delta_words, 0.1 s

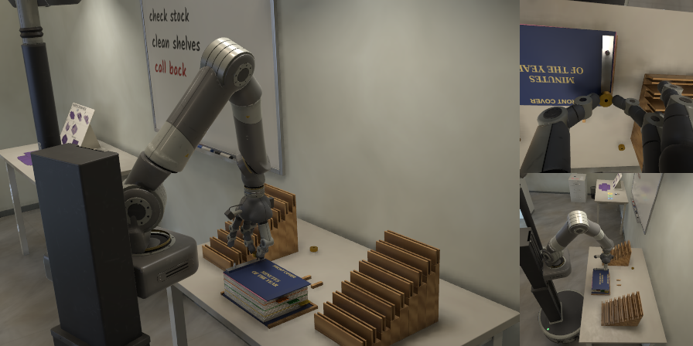R -57 740 1696, -4 100 4, -56 -6 82, 20, tips 0 -23 175, 30 95 176, 0 20 177, -30 101 174. Base. Camera 861, -2 28 96, 100 6 0

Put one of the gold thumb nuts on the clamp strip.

R down 5 tipaway 0 close 15t500509497i500500500m500486495r500506496 B500500500
